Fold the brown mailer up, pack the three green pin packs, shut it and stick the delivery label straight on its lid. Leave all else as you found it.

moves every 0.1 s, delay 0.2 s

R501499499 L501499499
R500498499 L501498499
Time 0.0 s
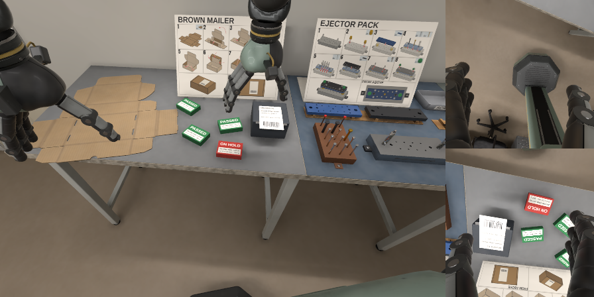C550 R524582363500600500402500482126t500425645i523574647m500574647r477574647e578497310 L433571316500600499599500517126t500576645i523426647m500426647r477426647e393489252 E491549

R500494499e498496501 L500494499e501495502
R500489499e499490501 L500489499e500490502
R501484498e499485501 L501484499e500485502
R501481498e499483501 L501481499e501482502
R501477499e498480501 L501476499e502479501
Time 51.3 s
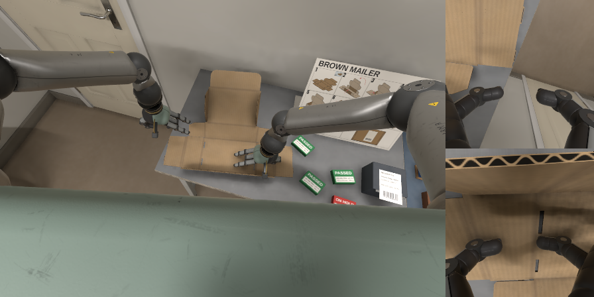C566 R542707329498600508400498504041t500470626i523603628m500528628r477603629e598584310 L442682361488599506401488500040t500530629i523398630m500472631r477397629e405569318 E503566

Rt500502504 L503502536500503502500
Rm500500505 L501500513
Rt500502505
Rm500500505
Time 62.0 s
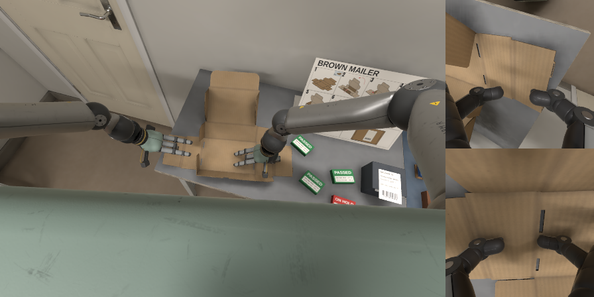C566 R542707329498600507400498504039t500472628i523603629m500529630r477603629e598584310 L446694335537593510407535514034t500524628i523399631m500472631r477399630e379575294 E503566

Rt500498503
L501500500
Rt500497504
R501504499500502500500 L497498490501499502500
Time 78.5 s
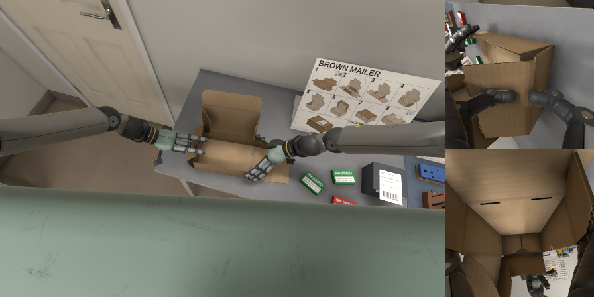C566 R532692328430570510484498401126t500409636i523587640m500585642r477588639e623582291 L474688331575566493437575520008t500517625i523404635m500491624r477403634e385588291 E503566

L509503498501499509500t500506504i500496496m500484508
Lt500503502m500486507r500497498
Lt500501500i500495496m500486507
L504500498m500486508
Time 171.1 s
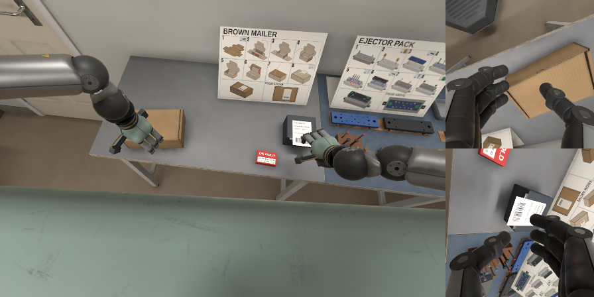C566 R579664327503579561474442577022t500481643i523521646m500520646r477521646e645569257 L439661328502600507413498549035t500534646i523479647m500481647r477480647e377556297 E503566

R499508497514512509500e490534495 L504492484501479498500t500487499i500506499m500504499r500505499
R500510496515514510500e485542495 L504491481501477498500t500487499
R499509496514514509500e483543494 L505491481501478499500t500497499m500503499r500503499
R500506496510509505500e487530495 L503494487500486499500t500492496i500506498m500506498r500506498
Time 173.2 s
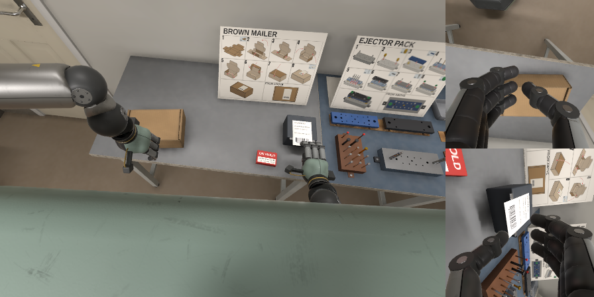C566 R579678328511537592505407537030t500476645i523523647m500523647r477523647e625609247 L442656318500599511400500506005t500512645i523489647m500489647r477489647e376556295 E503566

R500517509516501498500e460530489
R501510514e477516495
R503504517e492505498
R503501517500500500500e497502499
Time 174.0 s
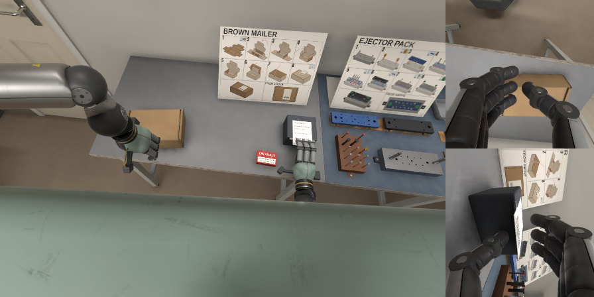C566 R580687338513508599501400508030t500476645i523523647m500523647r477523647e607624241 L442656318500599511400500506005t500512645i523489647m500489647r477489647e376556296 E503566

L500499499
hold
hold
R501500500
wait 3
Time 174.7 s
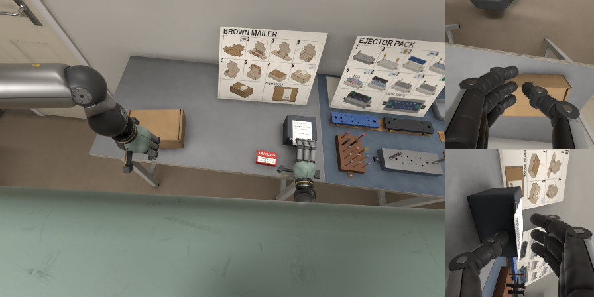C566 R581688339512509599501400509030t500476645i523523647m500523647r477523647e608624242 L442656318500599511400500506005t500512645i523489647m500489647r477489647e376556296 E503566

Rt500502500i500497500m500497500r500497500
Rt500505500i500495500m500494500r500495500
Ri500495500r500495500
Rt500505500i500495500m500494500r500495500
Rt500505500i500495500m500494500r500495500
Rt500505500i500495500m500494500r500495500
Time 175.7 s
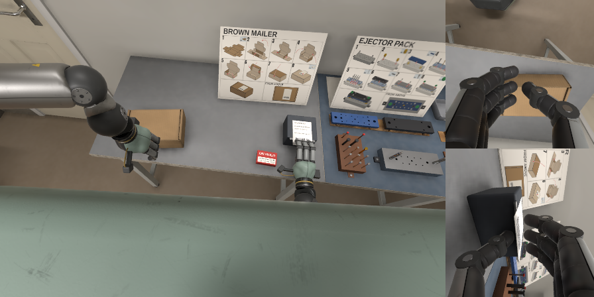C566 R581688339512509599501400509009t500484645i523513647m500511647r477513647e608624242 L442656318500599511400500506005t500512645i523489647m500489647r477489647e376556296 E503566

Rt500505500i500495500r500494500
Rt500505501i500494500r500495500
Rt500505500
Rt500501499i500499499m500497499
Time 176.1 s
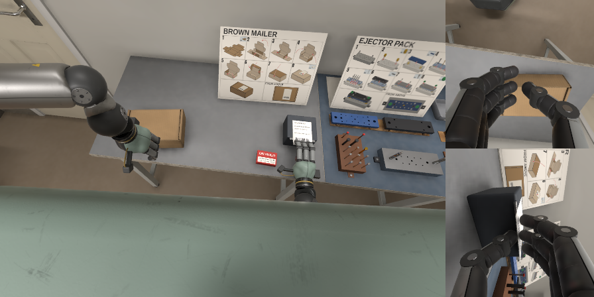C566 R581688339512509599501400509000t500489645i523508647m500506647r477507647e608624242 L442656318500599511400500506005t500512645i523489647m500489647r477489647e376556296 E503566

Rt500505497i500497498m500495498r500496498
Rt500509495i500495497m500493497r500494497
Rt500511495m500493497
R500498496i500495498m500493497r500494497
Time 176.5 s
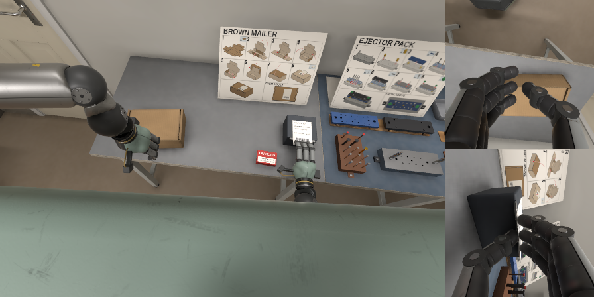C566 R581688339512509599501400508000t500490645i523506647m500506647r477506647e608624242 L442656318500599511400500506005t500512645i523489647m500489647r477489647e376556296 E503566

R499495490m500493497e503498490
R498494484m500492497r500495498e504498482
R498492484i500497499m500491496r500497499e503498481
R498491485e503497482
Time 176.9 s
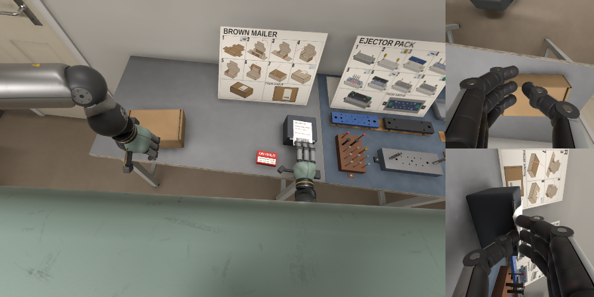C566 R580686336513509599501400509000t500493644i523503645m500506647r477503646e609623237 L442656318500599511400500506005t500512645i523489647m500489647r477489647e376556295 E503566

R498490485t500507497m500489495r500499500e504496482
R498488485e505495480
R498481484e507492476
R498475482e509489473
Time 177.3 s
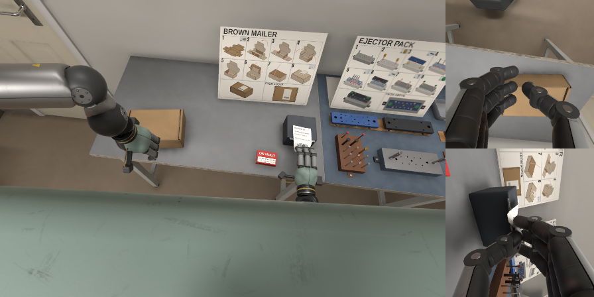C566 R579683330512509599501400509000t500494644i523501645m500507648r477502646e611622229 L442656318500599511400500506005t500512645i523489647m500489647r477489647e376556296 E503566

R498471481e512487476
R498469482e511486477
R498469482e511485479
R498474485
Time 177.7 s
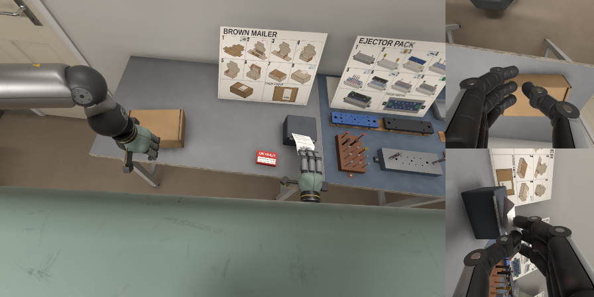C566 R579671323512509599501400509000t500493644i523501645m500507648r477502646e615616218 L442656318500599511400500506005t500512645i523489647m500489647r477489647e376556296 E503566

R499486492
hold
hold
R500499499t500506497m500488494
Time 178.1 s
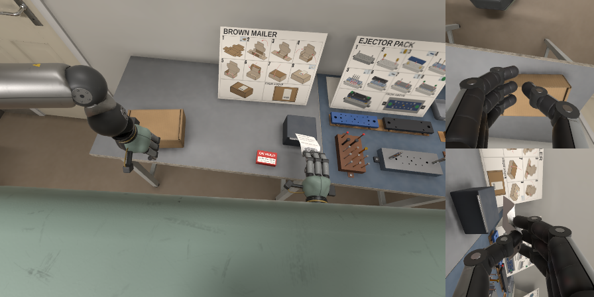C566 R578663318513509599501400509000t500493644i523501645m500507648r477502646e618613215 L442656318500599511400500506005t500512645i523489647m500489647r477489647e376556296 E503566

B501505501
B502514503
B503524506
B504535508
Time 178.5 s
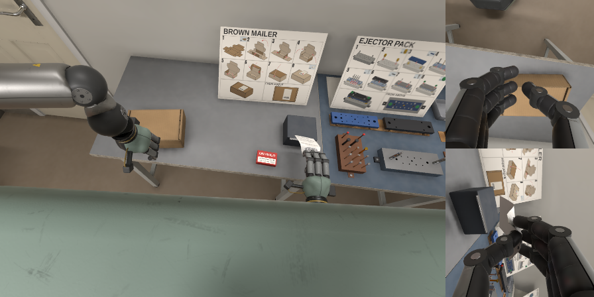C566 R577663318512508599501400508000t500493644i523501645m500506647r477502646e616613215 L441656318500599511400499506005t500512645i523489647m500489647r477489647e374556296 E503566

B505544510
B506551512
B507557513
B508561514
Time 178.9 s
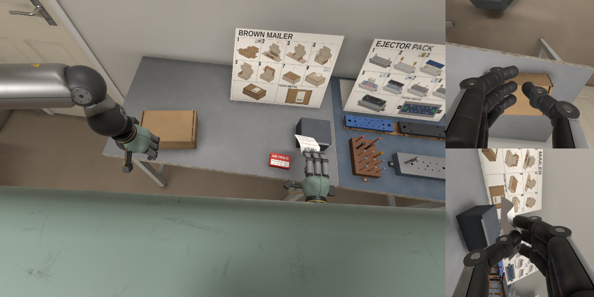C566 R577663318512508599501400508000t500493644i523501645m500506647r477502646e614613216 L441656318500599511400500505005t500512645i523489647m500489647r477489647e372556295 E503566

B508563515
Rm500488494r500500501 B507563515
B507561514
B507557513
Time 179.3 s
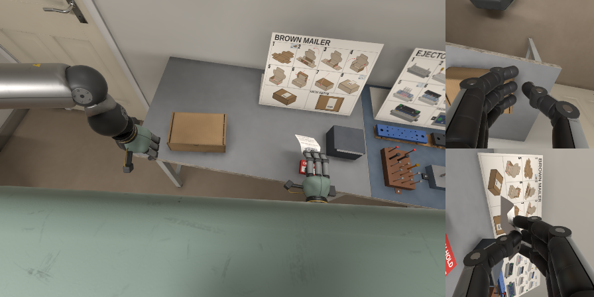C566 R578663318512508599501400508000t500493644i523501645m500506647r477502646e614613216 L442656318500599511400500506005t500512645i523489647m500489647r477489647e372556295 E503566

Rr500499499 B506552512
B505544510
B505535509
B503525506
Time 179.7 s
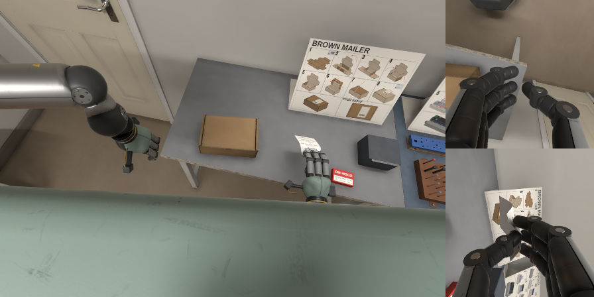C566 R579662318513508599501400508000t500493644i523501645m500506647r477503647e617613215 L442656318501599511400500506005t500512645i523489647m500489647r477489647e375556295 E503566

B502515503
hold
hold
hold
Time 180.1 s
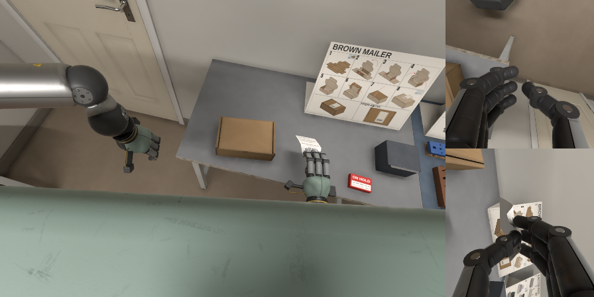C566 R579662318513508599501400508000t500493644i523501645m500506647r477503646e620613214 L443656318501599511400500506005t500512645i523489647m500489647r477489647e378556296 E503566

hold
hold
hold
Rm500487494
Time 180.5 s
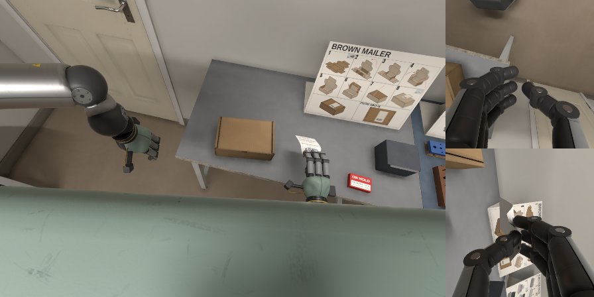C566 R578663318513508599501400508000t500493644i523501645m500506647r477503646e617613215 L442656318500599511400500506005t500512645i523489647m500489647r477489647e376556296 E503566

hold
R501500499
hold
R493499503 L508500503
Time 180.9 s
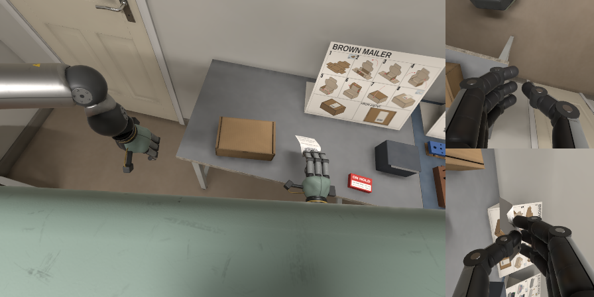C566 R578663318513508599501400508000t500493644i523501645m500506647r477503646e618613215 L442656318500599511400500506005t500512645i523489647m500489647r477489647e377556296 E503566

R473500511 L527500514499501499500
R457501519 L543501524498501499500
R453501523 L550501528498501499500
R454501522500499500500 L550501527498501499500e545503536
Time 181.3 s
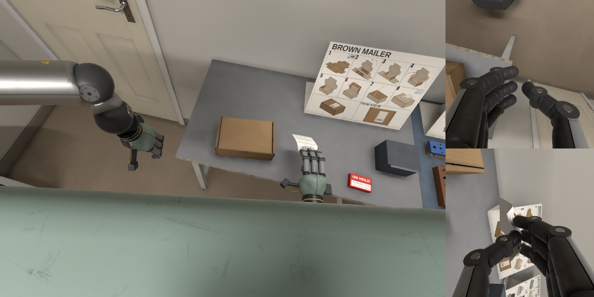C566 R570663322513508599501400508000t500493644i523501645m500506647r477503646e610619217 L450656323501600510400501506005t500512645i523489647m500489647r477489647e386557307 E503566

R452501521 L550500526498501498500e545501531
R451500520 L549499525499501498500e544501526
R452500520e463518520 L548499525499501499500
R452500521500499501500 L549500526499501499500
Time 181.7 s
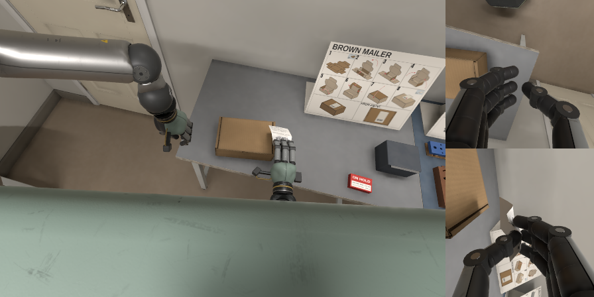C566 R549664331512508599501400508000t500493644i523501645m500506647r477503646e593629222 L471657335503600506400502508005t500512645i523489647m500489647r477489647e405558320 E503566

R453501521 L548501526499501498500
R460500518499499500500 L549501526498501498500
R478499509t500505498m500486493 L549501526498501499500
L550500526499501499500
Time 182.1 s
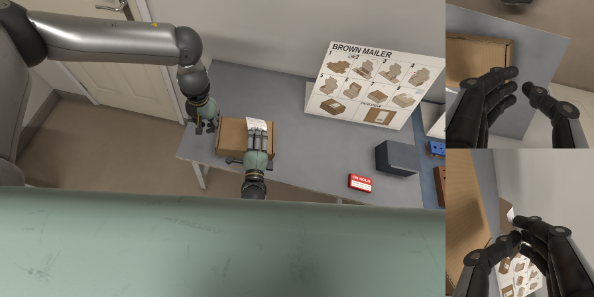C566 R528664340511508599501400508000t500493644i523501645m500506647r477503646e576635230 L492658347505600504401504509005t500512645i523489647m500489647r477489647e427560327 E503566

L550500525499501499500e555500503
L541500521499501499500e548499500
L522499512500501499500e527499499
hold
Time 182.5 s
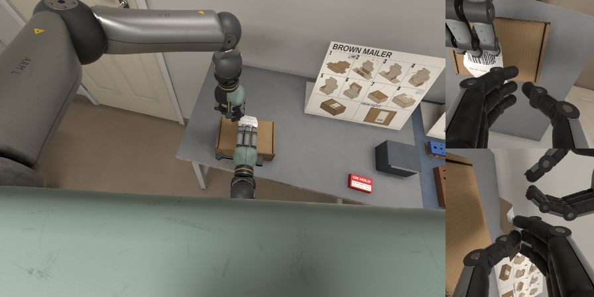C566 R525664342511509599501400509000t500493644i523501645m500506647r477503646e575635230 L513658359506600501401506510005t500512645i523489647m500489647r477489647e450560329 E503566

hold
hold
hold
R501509500 L504507500
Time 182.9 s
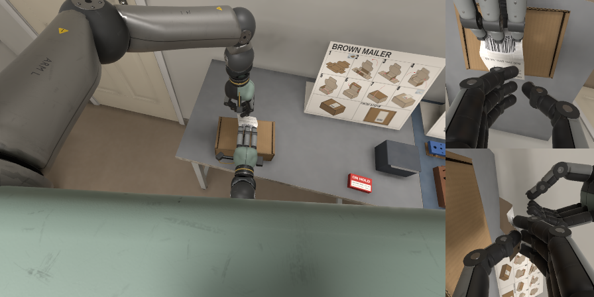C566 R525664342511509599501400509000t500493644i523501645m500506647r477503646e575635230 L517658361507600501401507511005t500512645i523489647m500489647r477489647e452560329 E503566

R501518501 L508514501
R500519501 L509516501
R500516499 L508515501
R499513496499500500500 L508514501
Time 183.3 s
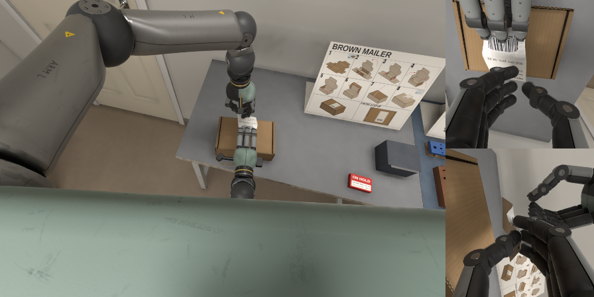C566 R525669342511509599501400509000t500493644i523501645m500506647r477503646e572635231 L519662362507600501401507511005t500512645i523489647m500489647r477489647e455563328 E503566

R499511495497500500500 L507515500
R500511494495500501500 L508515501
R500510495493500501500e505499501 L508514501
R500506497 L504507500
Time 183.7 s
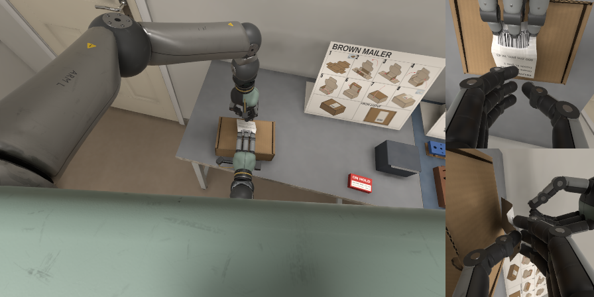C566 R525675341511511599501401511000t500493644i523501645m500506647r477503646e571635231 L522669363507600501401507511005t500512645i523489647m500489647r477489647e460567327 E503566

L501502499
hold
hold
hold
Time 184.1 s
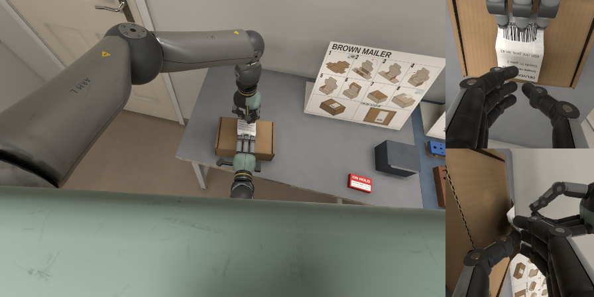C566 R525678340511517598502401517000t500493644i523501645m500506647r477503646e572635231 L524673363507600501401507511005t500512645i523489647m500489647r477489647e464569325 E503566

hold
R500499498500499500500 L501503497
R500499497 L502508495
R500499496500499500500 L502510493
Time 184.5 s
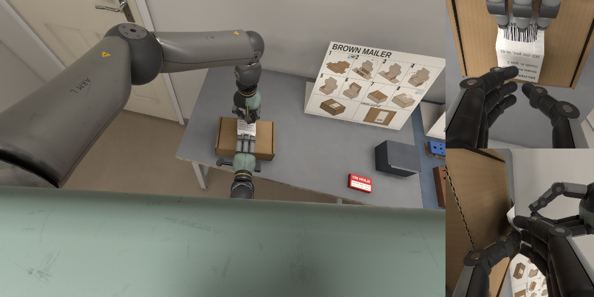C566 R525678340510517598502401517000t500493644i523501645m500506647r477503646e573635231 L524673363507600501401507511005t500512645i523489647m500489647r477489647e464570325 E503566

R499499496500499500500 L501509494
L500510495
R500499499 L500511495
L499511496
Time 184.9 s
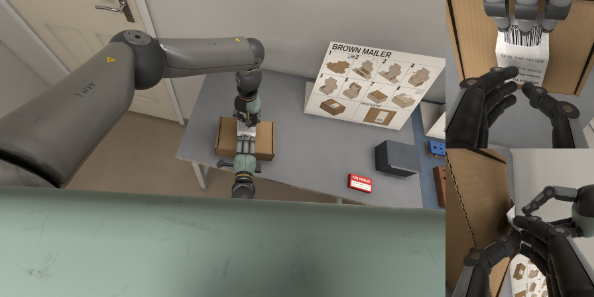C566 R525678339509517598502402517000t500493644i523501645m500506647r477503646e573635230 L525677362507600501401507511005t500512645i523489647m500489647r477489647e465572325 E503566

L499509497500499500500
L499505497
L499501498
hold
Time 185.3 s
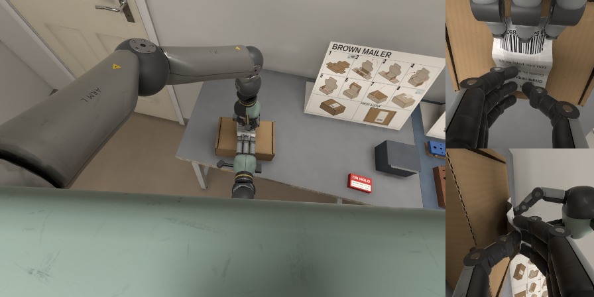C566 R525678339509517598502402517000t500493644i523501645m500506647r477503646e574635230 L525682360507600501401507510005t500512645i523489647m500489647r477489647e466575323 E503566

hold
hold
hold
L499499500
hold
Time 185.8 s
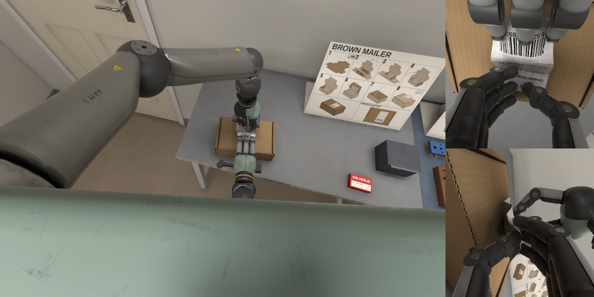C566 R525678339509517598502402517000t500493644i523501645m500506647r477503646e574635230 L525682360507600501401507510005t500512645i523489647m500489647r477489647e466575323 E503566

hold
hold
L499503499
R499499500 L499507498
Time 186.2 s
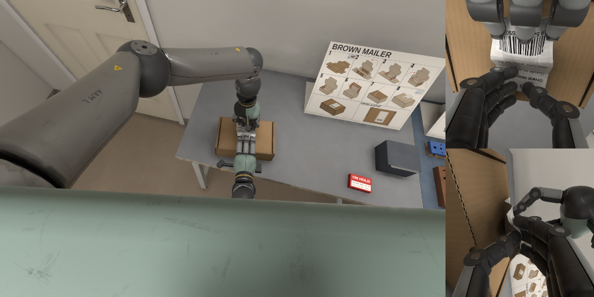C566 R525678339509517598502402517000t500493644i523501645m500506647r477503646e574635230 L525682360507600501401507510005t500512645i523489647m500489647r477489647e466575323 E503566

L500508498
R500500501 L499509497
L499508497
hold
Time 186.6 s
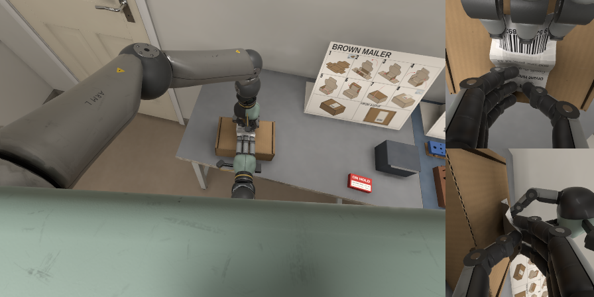C566 R524678339509517598502402517000t500493644i523501645m500506647r477504646e573635230 L525684361507600501401507510005t500512645i523490646m500489647r477489647e468577323 E503566

Lt500502501
hold
Rt500504499m500490495r500499500 Li500499502
R502498502t500501500m500496499
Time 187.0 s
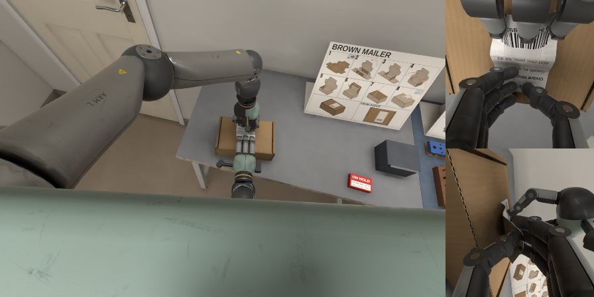C566 R525678340509517598502402517000t500493644i523501645m500506647r477504646e574635231 L525684361507600501401507510005t500512644i523490646m500489647r477489647e468577323 E503566

Rt500499500m500501500r500501500 Li500498502
R502498501i500501500 Lt500503501
R502497500t500499500i500502500m500500499r500501499
R501497500t500498500m500500499 Lt500503502
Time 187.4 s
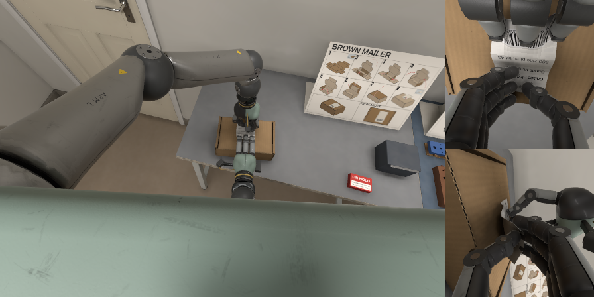C566 R525678340509518598502402517000t500492644i523501645m500508648r477505647e574635231 L525684361507600501401507510005t500512644i523490646m500489647r477489647e468577323 E503566

R501497499t500497500i500504500m500502499r500503500 Lt500503502
R501496493t500492500i500509501m500508499r500510500 Li500497502
R500496486t500487500i500513502m500512499r500514500
R499495481500500500500t500488499i500512502m500509499r500510500 Lt500504502
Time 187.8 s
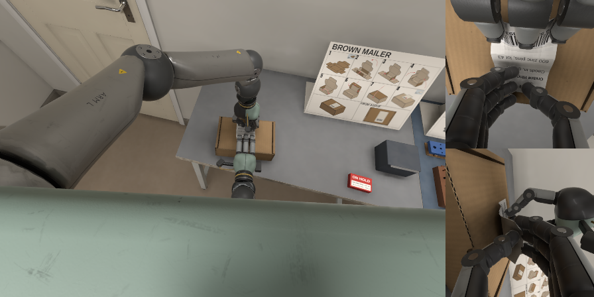C566 R525677340509517598502402517002t500490644i523503645m500509648r477506646e574635231 L525684361507600501401506510005t500512644i523490646m500489647r477489647e468577323 E503566

R497495477499500500500t500492499i500509501m500504500
R496495470498500500500
R495495467497500500500t500504497
R496496477t500507497 Lt500506503i500499500
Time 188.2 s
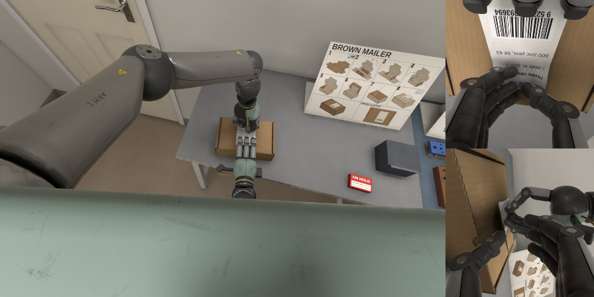C566 R524675332509518598502402518031t500470646i523516646m500519646r477518647e576634224 L525685360506600501401506510004t500510644i523488647m500489647r477489647e468577322 E503566

R498498490t500508498
Rt500506500 Lt500507503i500500499
Rt500506501
Rt500504501 Lt500508504
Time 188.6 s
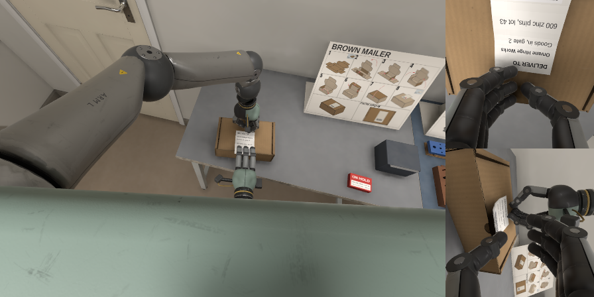C566 R524674325509521597502402520025t500476644i523518646m500518647r477518647e576633221 L525685361506600501401506510004t500510644i523488647m500489647r477489647e468577323 E503566

Li500501500
R499500500 Lt500509504
hold
R499499501 Lt500510504
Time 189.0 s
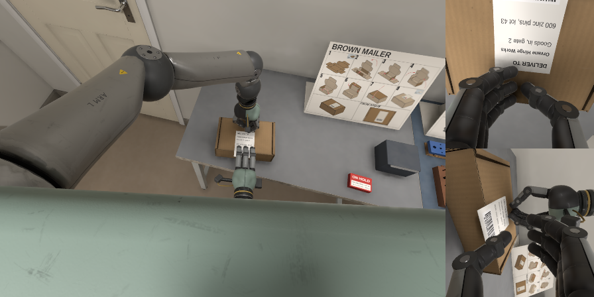C566 R523674325509521597502402521020t500480645i523518646m500518647r477518647e576633221 L525685361506600501401506510004t500510644i523489647m500489647r477489647e468577323 E503566

hold
Lt500511504
hold
R499504494501500500500 Lt500511504
R498511486503500500500 Lt500512504
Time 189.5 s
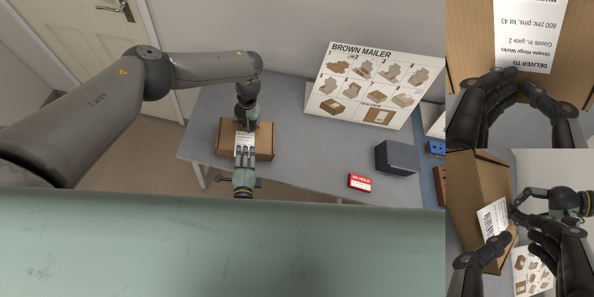C566 R523674325509521597502402520020t500480645i523518646m500518647r477518647e576633221 L525685361506600501401506510004t500511645i523489647m500489647r477489647e468577323 E503566

R497518483505500500500
R498523485506500499500
R499522492506500499500 Lt500512504
R500518502505500500500e485504510
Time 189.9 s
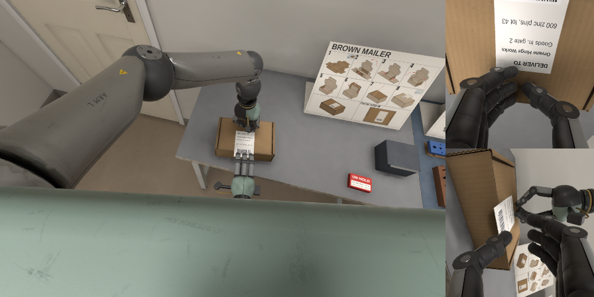C566 R522680320509515598502401515020t500480645i523518646m500518647r477518647e573633219 L525685361506600501401506510005t500512645i523489647m500489647r477489647e468577323 E503566

R500512509503500500500
R500506513 Lt500512504
R501502514 Lt500513504
R501501514
